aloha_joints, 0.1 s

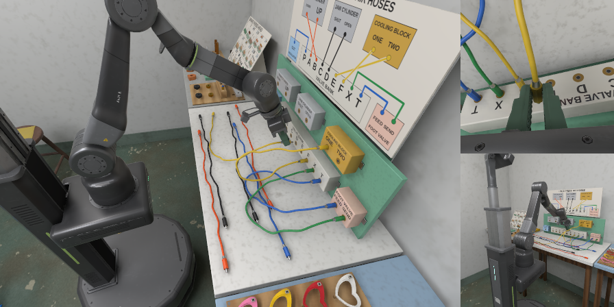R joints 1 36 85 -17 33 31, 661 -110 928, 44 -17 -88, 35 94 -1, 12. Torso joints 380. Base. Camera 278 -635 1439, 24 70 -68, 94 -33 0
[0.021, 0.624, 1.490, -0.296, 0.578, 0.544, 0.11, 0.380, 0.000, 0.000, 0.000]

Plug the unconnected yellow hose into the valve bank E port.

[0.040, 0.684, 1.466, -0.153, 0.537, 0.288, 0.00, 0.380, 0.000, 0.000, 0.000]
